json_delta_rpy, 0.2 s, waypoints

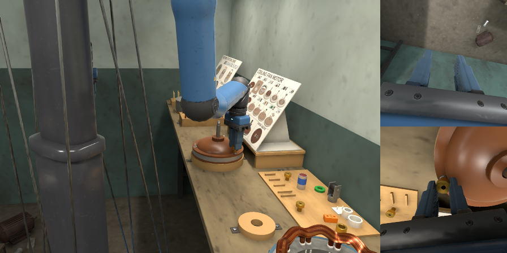R 478 -195 90, 1 -1 -100, 48 88 0, 23. L 348 458 217, 19 18 -97, -67 74 1, 40. Base. Camera -520 -591 515, 81 49 -32, 52 -85 2

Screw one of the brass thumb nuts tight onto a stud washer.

{"right": {"position": {"x": -4.7, "y": 0.7, "z": -2.6}, "rotation": {"roll": 0.2, "pitch": 0.5, "yaw": -29.5}, "grip": 0.18}, "left": {"position": {"x": -0.5, "y": 0.0, "z": 0.2}}, "base": {"forward": -0.1, "left": -0.1, "turn_left": 0.0}}
